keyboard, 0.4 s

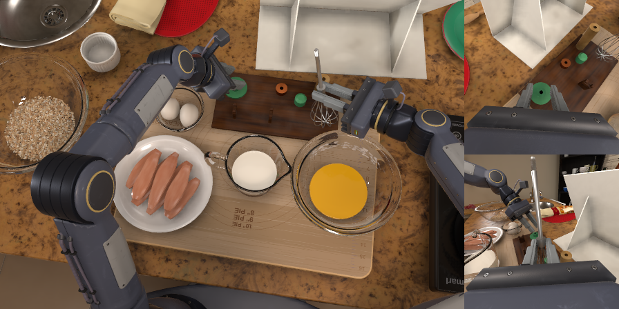R 166 851 438, -82 24 52, 54 -1 84, 17. L -15 921 511, 52 79 32, 53 0 -85, 35. Base. Camera 1914, -2 94 33, 100 2 0

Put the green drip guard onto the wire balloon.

R> x17 L> a1 f26
